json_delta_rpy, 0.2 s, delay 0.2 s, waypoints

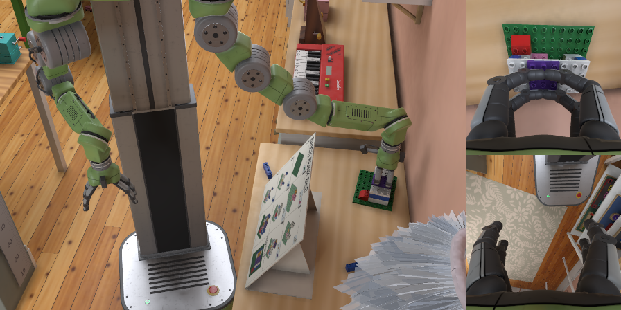R 157 -168 850, 1 0 -100, 0 100 0, 126, tips 18 -74 147, 18 74 147, -18 74 147, -18 -74 147. L 183 710 778, 0 1 -100, -87 49 0, 0, tips 19 7 129, 18 -5 129, -18 -6 130, -18 6 130. Base. Camera 1374 14 2109, -72 12 -68, 18 98 -2

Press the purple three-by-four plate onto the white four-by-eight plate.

{"right": {"position": {"x": 0.4, "y": 1.7, "z": 0.3}, "rotation": {"roll": -0.2, "pitch": 0.4, "yaw": 0.0}, "thumb": {"thumb_x": 0.0, "thumb_y": 0.1, "thumb_z": 0.0}, "ring": {"ring_x": 0.0, "ring_y": 0.1, "ring_z": 0.0}}, "left": {"position": {"x": -1.3, "y": -4.0, "z": -19.1}, "rotation": {"roll": -0.7, "pitch": 0.2, "yaw": 0.0}, "thumb": {"thumb_x": 0.0, "thumb_y": -11.0, "thumb_z": -6.8}, "index": {"index_x": 0.0, "index_y": 17.9, "index_z": -11.7}, "middle": {"middle_x": 0.0, "middle_y": 20.0, "middle_z": -12.5}, "ring": {"ring_x": 0.0, "ring_y": -19.0, "ring_z": -12.5}}, "base": {"forward": 0.2, "left": -0.1, "turn_left": 0.0}}
